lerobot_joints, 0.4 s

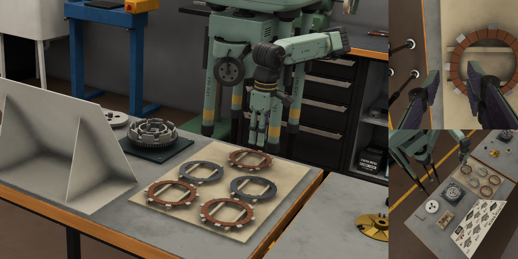R joints -109 111 76 124 66 89 -108, 504 248 64, 0 0 -100, 100 1 0, 36. Torso joints 604. Base. Camera 1826 771 655, -80 -45 -38, -51 86 5
{"j1.pos": -108.6, "j2.pos": 110.5, "j3.pos": 76.3, "j4.pos": 124.3, "j5.pos": 65.6, "j6.pos": 89.3, "j7.pos": -108.4, "grip.pos": 30, "t1.pos": 603.5, "forward.pos": 0.0, "left.pos": 0.0, "turn_left.pos": 0.0}

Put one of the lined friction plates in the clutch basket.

{"j1.pos": -108.6, "j2.pos": 109.4, "j3.pos": 78.9, "j4.pos": 125.8, "j5.pos": 67.9, "j6.pos": 87.5, "j7.pos": -108.9, "grip.pos": 30, "t1.pos": 603.6, "forward.pos": 0.0, "left.pos": 0.0, "turn_left.pos": 0.0}
